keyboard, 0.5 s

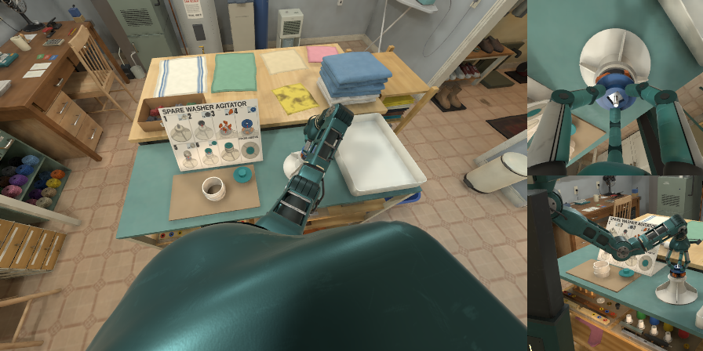R 205 611 492, 0 100 0, 36 -1 -93, 35, tips 0 -25 152, 23 13 152, -23 13 152. Camera 767, 0 86 50, 100 0 0

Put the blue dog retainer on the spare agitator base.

> f2 z6 thumb 0 -9 3 index 12 7 4 middle -12 7 4
